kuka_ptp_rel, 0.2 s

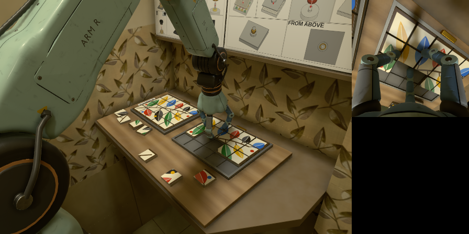R joints 1 39 98 4 27 104, 538 -2 843, 15 3 -99, -31 -95 -7, 52, tips 0 -33 146, 30 18 146, -30 16 146. Torso joints 276. Base. Camera -68 -288 1294, 70 50 -51, 54 -84 -9

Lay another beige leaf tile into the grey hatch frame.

PTP_REL {A1 0.00, A2 -0.71, A3 0.10, A4 -0.08, A5 0.59, A6 0.08}
GRIP(55.0)
SET_thumb({thumb_x 0.0, thumb_y -1.9, thumb_z 1.0})
SET_index({index_x 1.2, index_y 0.2, index_z 0.3})
SET_middle({middle_x -0.3, middle_y 1.1, middle_z 0.0})
